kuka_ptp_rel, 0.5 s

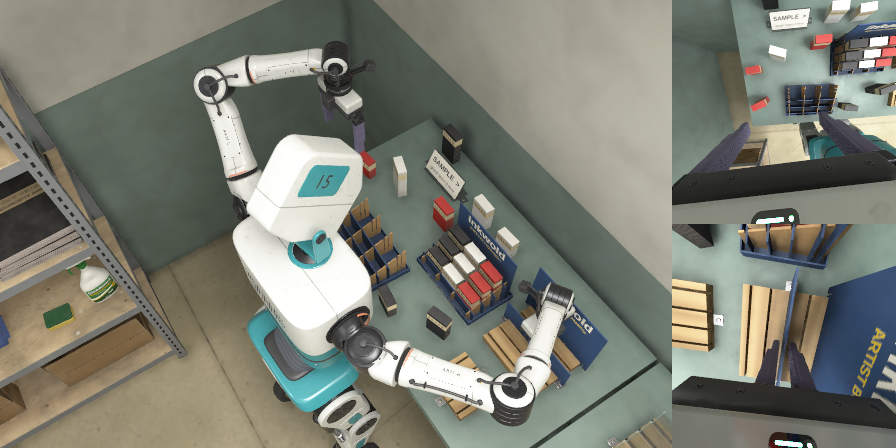R joints 99 61 -112 90 -85 76 -58, 484 -381 70, 0 0 -100, 100 -6 0, 18. L joints -10 138 40 101 -38 98 -143, 347 270 412, 0 0 -100, 0 -100 0, 128. Torso joints 405. Base. Camera -209 -686 1716, 24 48 -84, 82 -57 -8

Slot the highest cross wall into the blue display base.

R: PTP_REL {A1 -0.03, A2 -0.03, A3 0.01, A4 -0.05, A5 0.01, A6 0.00, A7 0.24}
R: GRIP(0.0)
